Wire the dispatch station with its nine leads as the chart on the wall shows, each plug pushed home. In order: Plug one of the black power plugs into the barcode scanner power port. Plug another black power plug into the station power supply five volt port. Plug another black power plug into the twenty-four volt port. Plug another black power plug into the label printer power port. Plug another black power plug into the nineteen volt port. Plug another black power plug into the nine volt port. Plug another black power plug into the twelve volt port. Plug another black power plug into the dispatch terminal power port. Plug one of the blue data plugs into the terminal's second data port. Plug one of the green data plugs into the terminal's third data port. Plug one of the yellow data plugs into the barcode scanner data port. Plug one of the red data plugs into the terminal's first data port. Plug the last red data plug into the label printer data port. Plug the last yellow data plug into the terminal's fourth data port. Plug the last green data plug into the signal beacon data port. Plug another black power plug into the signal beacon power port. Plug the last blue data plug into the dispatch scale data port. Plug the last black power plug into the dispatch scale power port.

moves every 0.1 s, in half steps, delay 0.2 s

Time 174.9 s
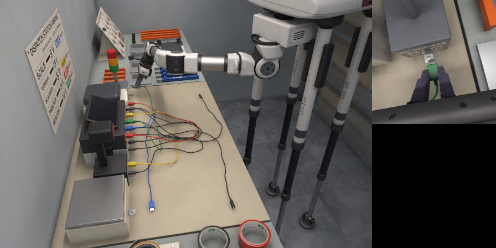C535 R426697623456589493485500599018e487628545

R477498495
R479500495
R477498493
R472498489
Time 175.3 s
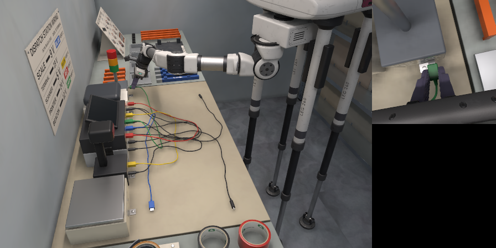C535 R420699625456590493485500599018e488631550

R474498490
hold
hold
hold
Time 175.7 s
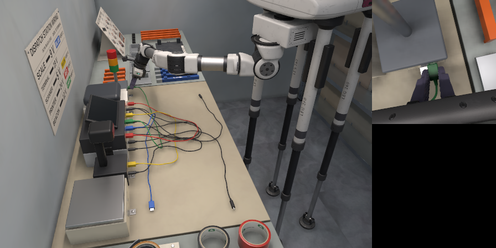C535 R419699625458591494486500599018e488632550

R492500498
R501500502
R503500503
R503500503
hold
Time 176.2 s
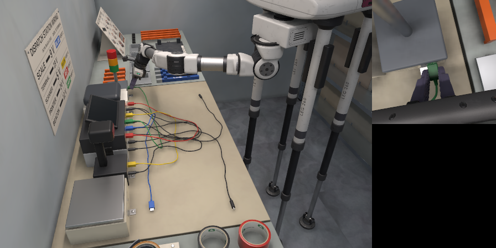C535 R418699625456590493485500599018e488632550

hold
R503500503500500500512
hold
hold
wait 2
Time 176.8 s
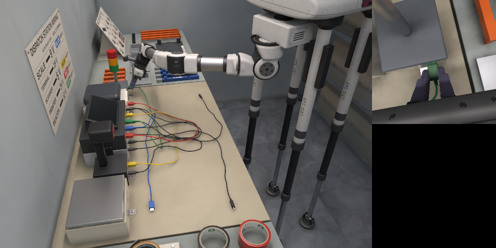C535 R418699625455589493485501599018e488632550

hold
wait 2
R515472499500504500500
R531448499500510500492
R555448494500522500500e496458448
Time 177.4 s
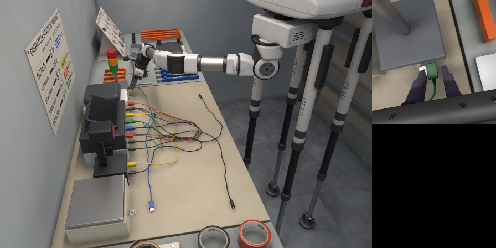C535 R419699625456589493485500599030e488632550

R572472490500532500500e499464432
R579490488500536500500e501478426
R581502486500538498500e503488433
R581498488500540498500
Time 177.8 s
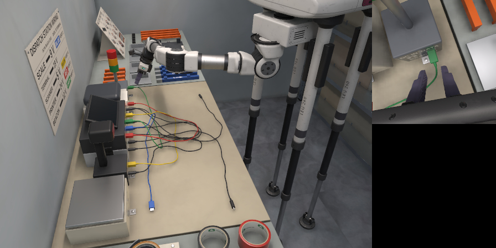C535 R429690624455589500499500600022e487624540

R583504487499540498500
R581498488500538498500
R581500488500538498500e510492447
R581500488500538500500e511490451
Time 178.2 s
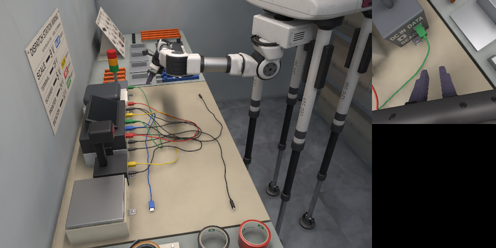C535 R446690621457589512527500596022e488622526

R581500488500540500500e512490456
R583502489500540498500e512496456
R583502487499538498500e512494458
R583500487498538500500e513496464
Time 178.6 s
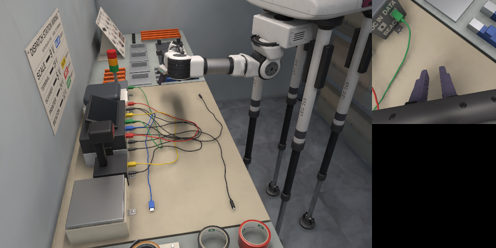C535 R461690619461589522549500587022e491621516

R581502486498538500500e513496464
R581502486500538498500e514496466
R583504487500538498500e513494472
R583510487500538500500
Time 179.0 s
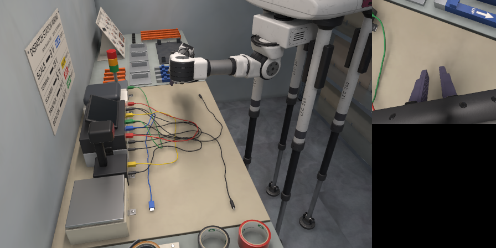C535 R480690616470590532574501567022e493620508

R583512487500538500500
R584516485498540500500
R582520484498538500500
R575524487500534498500e505504489
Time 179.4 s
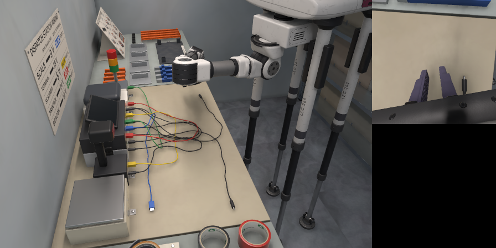C535 R495691614479590539588500548022e496620502

R564524490500530498500e502504492
R539516493500518500500
R515506497
hold
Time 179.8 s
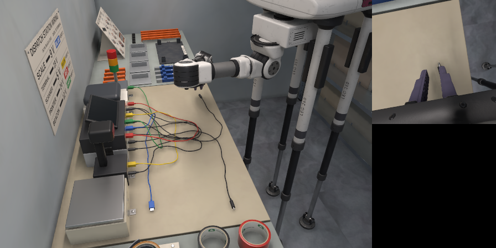C535 R513696610491590543598500521022e497621500

hold
hold
R500520500498490500500
R500540500499482498500
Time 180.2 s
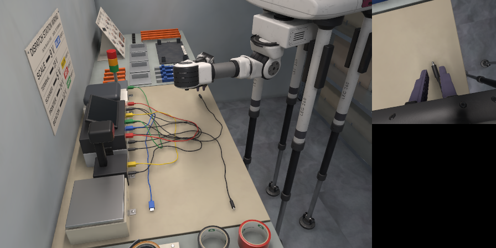C535 R515697610492590543598500519022e497621500

R500544500500484498500
R500534500500490500500
R500528500
R500526500
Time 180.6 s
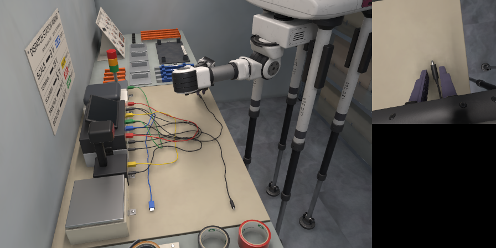C535 R515704610489590542596499528022e496628501

R500518500
hold
hold
R500504500500500500478
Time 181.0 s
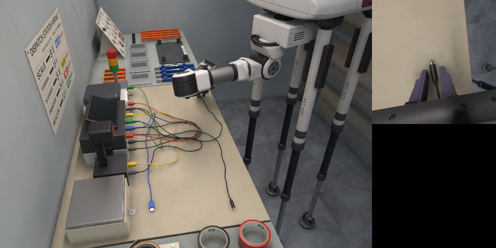C535 R515707610488590542596500529022e495632502

hold
hold
hold
hold
hold
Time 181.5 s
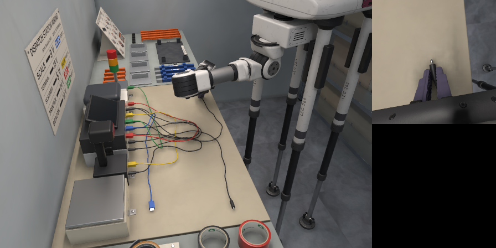C535 R515707610488590542596500529010e495632502

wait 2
R496470499
R490438500500496500500e503448495
R470420497500486500500e507432487
R448424492500474500500
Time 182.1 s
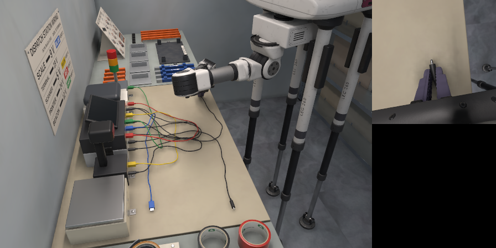C535 R515703610488590542596500529010e496631501

R429438489500466500500
R420456490500462500500
R416470489500458500500e505484495
R416480489500458500500e502486500
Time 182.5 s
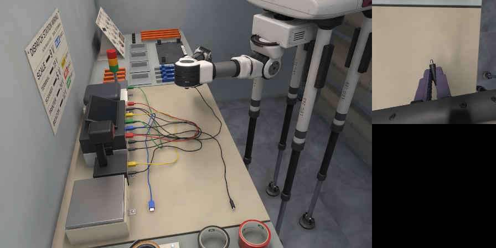C535 R505690609481590539590500544010e498619499

R417486487500458500500e500490502
R419492487500460500500e497496505
R419496487500460502500e494498509
R419498487500460502500e492500515
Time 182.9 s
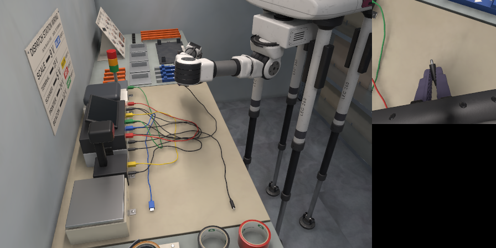C535 R486685606470590531570499571010e498617498

R419500487500458500500e491498521
R419502485500458500500
R419502485500460500500
R419504485500460502500
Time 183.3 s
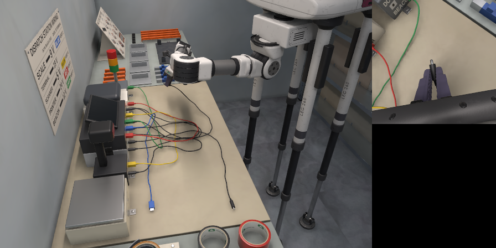C535 R471685604463590522550500587010e497617501

R419510485500458502500e487504530
R421514488500458502500
R421516488500460500500
R423522486500460500500
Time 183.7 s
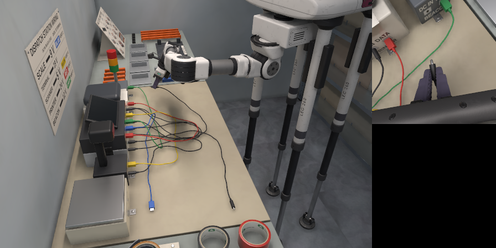C535 R452686600457590508519500598010e494618506

R427526485500462500500e487516536
R437526489500468502500
R463516493500480502500
R486506497
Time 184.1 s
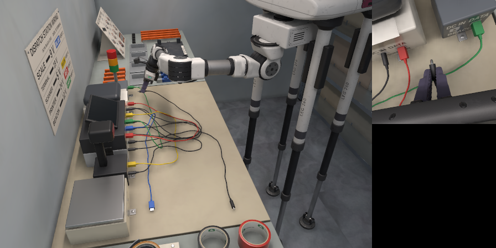C535 R437691597457590496491500600010e491622514

hold
hold
R493508529e491500529
R484516558e487506556
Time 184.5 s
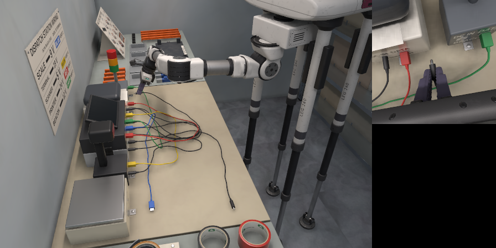C535 R433693597457590493485500599010e490623517

R479522573e484518576
R474526568e491524572
R468518548
R468516530
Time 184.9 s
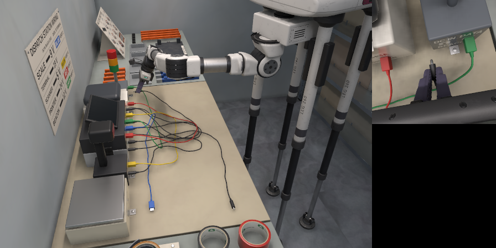C535 R430696608457590493485500599010e488625527

R468504513
R475504502
R477500495
R477500493
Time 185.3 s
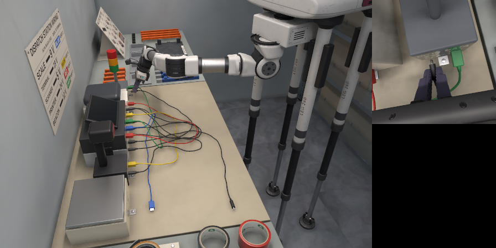C535 R423699613457590493485500599010e487629536

R475500492
R473500492
R474500490
hold
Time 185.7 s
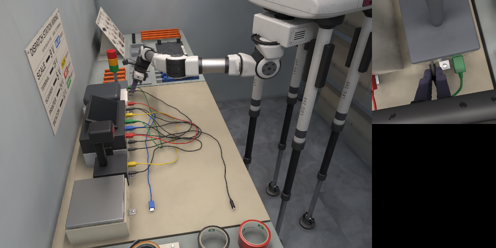C535 R421699613458591493485500599010e487630538

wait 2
R492500498e500490498
R501500502
R503500503
hold
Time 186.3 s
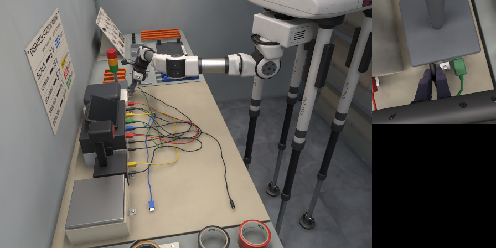C535 R420699613458591494485500599010e487629538

hold
R504498501500500500513
hold
hold
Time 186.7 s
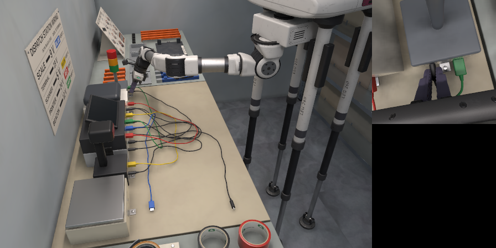C535 R420699613456590493485500599010e487629538

hold
hold
hold
R507468497
R514434493500498500506
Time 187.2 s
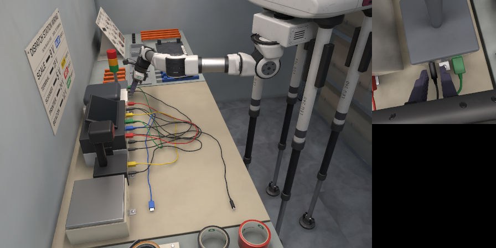C535 R421698613456590493485500599023e487629538

R516410477500494500500e502452472
R515404462500490500500e507444463
R512402447500488500500e511440453
R515406438500486500500e514446448
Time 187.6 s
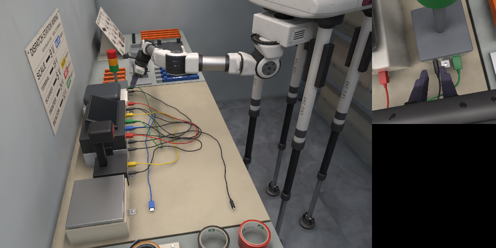C535 R423687611456590493483500599023e487623534

R515414426500484498500e518450441
R519430412500480498500e521456435
R519450400500476500500e525466428
R521466392500474500500e528476422
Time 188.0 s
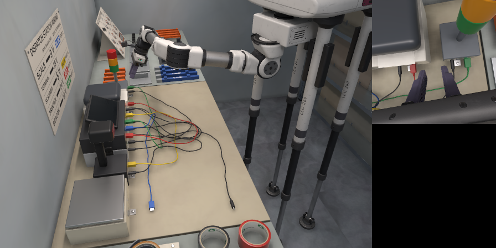C535 R426668599457590489474500596029e490611523

R522482388498474500500e533482421
R524494387499474498500e537484422
R525500385500474498500
R525500385500472500500
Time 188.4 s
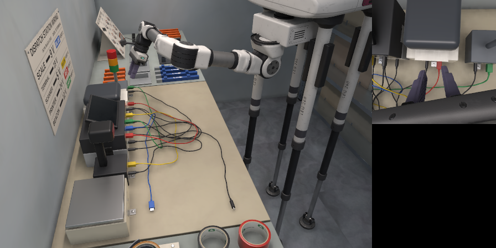C535 R430660577460590482457499590029e496606507

R525500385500472500500e545494428
R524500387500474500500e548490433
R525500385498474500500e552492436
R525502385499474498500e553496439
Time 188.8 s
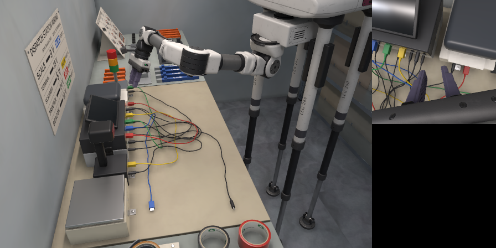C535 R436660553464590475441499580029e505604491

R525500385500472498500e554498443
R524500387500472500500e556498445
R524500387500474500500e557500450
R524500387500474500500e558498454
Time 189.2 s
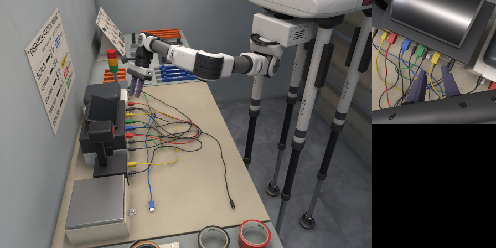C535 R440660532469590469428500570029e517603478

R524500387500474500500e557500458
R526500387500474500500e556500462
R527500385500472500500e555502466
R527500385498472500500e552502471
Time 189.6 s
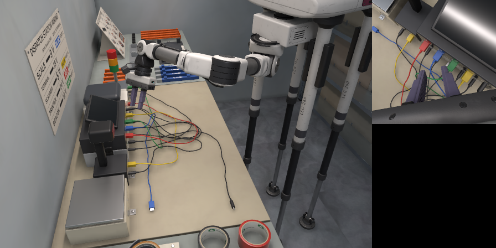C535 R445660508476590464416499555029e529603468

R524500387498474500500e549502475
R524500389500474500500e547504476
R526500387500474500500e542506479
R526502387500474500500e539504482
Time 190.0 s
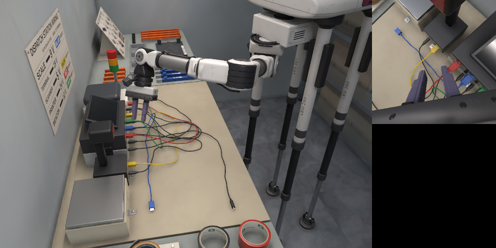C535 R451660481484590459406500535029e540604461

R526504387500474500500e534504485
R526508389500474500500e527508488
R525522395500474500500e521516489
R523538403500476500500e515524489
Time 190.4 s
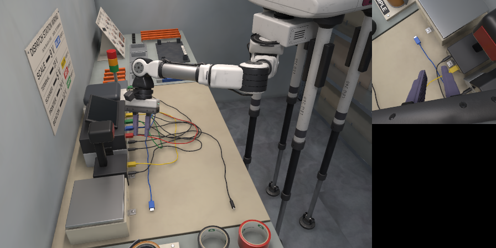C535 R456660461491590458402499519029e549605457

R517554418498480500500e509532490
R515566434498484500500e504536491
R512576449500488500500e502540492
R510582457500490500500e499542494
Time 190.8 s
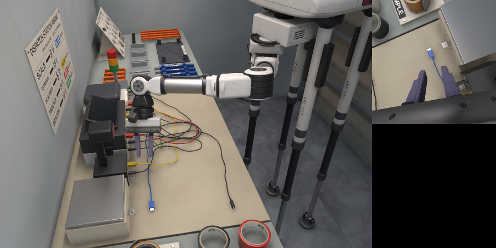C535 R461666439499590457400500501029e552609455

R509584463500492500500
R508582467500492500500
R507576471500494502500
R505562477498494501500e496530499
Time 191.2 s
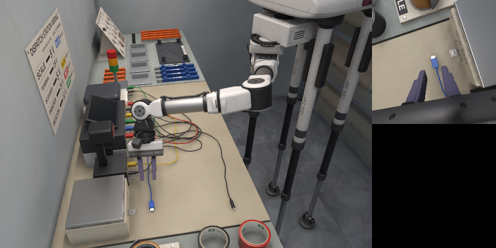C535 R464684428504590457400500492029e552618454

R503536486
R499512494500500500500
R500500500
hold
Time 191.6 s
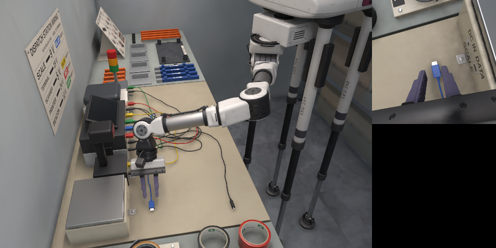C535 R465697423505590457401500488029e551625453

R500502502
R498520501500496500500
R497538503500494498500
R498542501
